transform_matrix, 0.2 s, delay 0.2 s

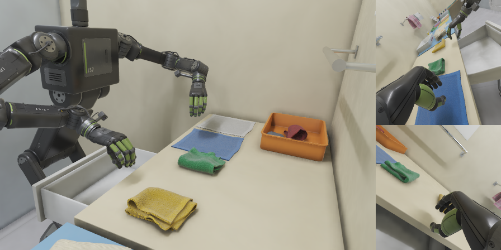R 388 -234 873, 46 -2 -89, 89 2 46, 37, tips 15 21 125, 21 73 125, 4 73 125, -12 73 121, -28 75 109. L 448 190 940, 6 -17 -98, -33 93 -18, 27, tips 15 -26 124, 21 -67 126, 4 -68 125, -13 -68 122, -27 -70 109. Base. Camera 859 -877 1293, -35 87 -34, 92 39 5
right matrix: -0.010 0.888 0.460 0.388 1.000 0.021 -0.018 -0.234 -0.026 0.459 -0.888 0.873; gripper: 0.037; thumb: 0.015 0.021 0.125; index: 0.021 0.073 0.125; middle: 0.004 0.073 0.125; ring: -0.012 0.073 0.121; little: -0.028 0.075 0.109
left matrix: -0.942 -0.331 0.061 0.448 -0.336 0.927 -0.168 0.190 -0.001 -0.179 -0.984 0.940; gripper: 0.027; thumb: 0.015 -0.026 0.124; index: 0.021 -0.067 0.126; middle: 0.004 -0.068 0.125; ring: -0.013 -0.068 0.122; little: -0.027 -0.070 0.109
base: 0.000 0.000 0.000

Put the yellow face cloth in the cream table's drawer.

right matrix: -0.073 0.966 0.247 0.450 0.997 0.076 -0.001 -0.245 -0.019 0.246 -0.969 0.897; middle: 0.003 0.074 0.125
left matrix: -0.942 -0.331 0.061 0.448 -0.336 0.926 -0.169 0.190 -0.001 -0.180 -0.984 0.940; gripper: 0.026; index: 0.021 -0.067 0.125; ring: -0.012 -0.068 0.121
